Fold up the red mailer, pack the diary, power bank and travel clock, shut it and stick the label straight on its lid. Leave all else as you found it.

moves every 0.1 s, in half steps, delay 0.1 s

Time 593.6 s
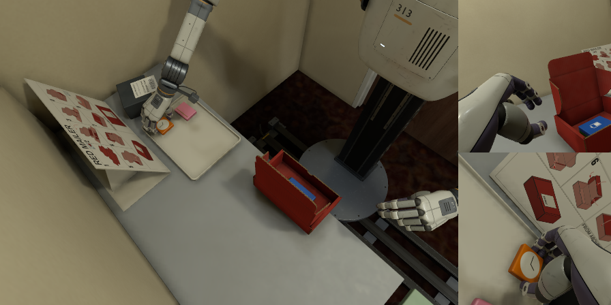C562 R420728400486598510433498426050t515514624i521579625m504579625r487573621l472574609e484631464 L578691306424564513562564545026t515474624i524433625m506432625r490460566l479461559e691629284

R498466502
R502448500500498500500
R519426495500486502500
R542418494500474502500
R571436489500468502500
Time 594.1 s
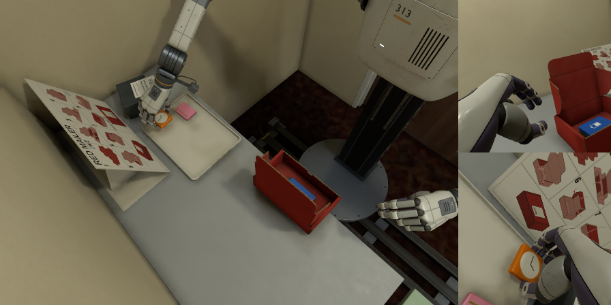C562 R423715400484598510438498422050t515514624i521579625m504579626r487573621l472574609e486627470 L578691306425564513562564545026t515474624i524433625m506432625r490460566l479461559e691629284

R595466483500466500500
R606486480500466500500
R608494477500466500500
R608498479500466500500
R606496480500466500500
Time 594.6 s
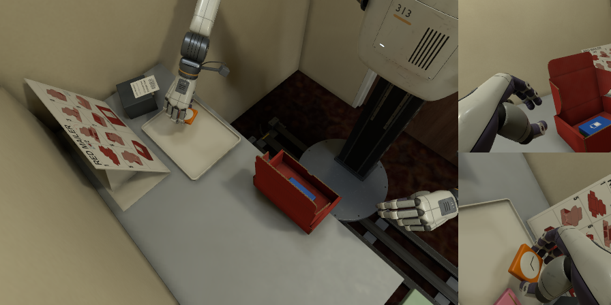C562 R448707395481598504465497406050t515514624i521579625m504579626r487573621l472574609e493624483 L578691306425564513562564545026t515474624i524433625m506432625r490460566l479461559e691629284

R608496479500466500500
R608496479500466502500
R608498479500466500500
R606498480500468500500t501526495i500486498
R606498480498468500500e495498497
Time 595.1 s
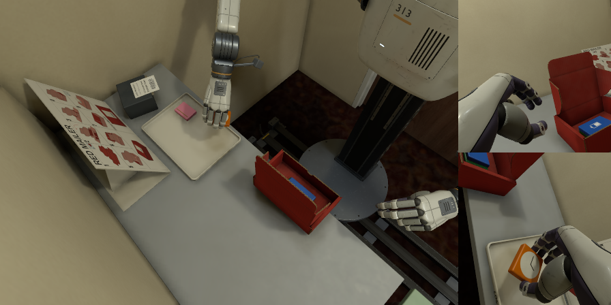C562 R477706389479598498496497400050t515514624i521579625m504579626r487573621l472574609e496624487 L578691306425564513562564545026t515474624i524433625m506432625r490460566l479461559e691629284

R608496479498466500500e490496489
R605496472500466500500
R601498460502466502500
R593500445500466500500
R583500435500466500500
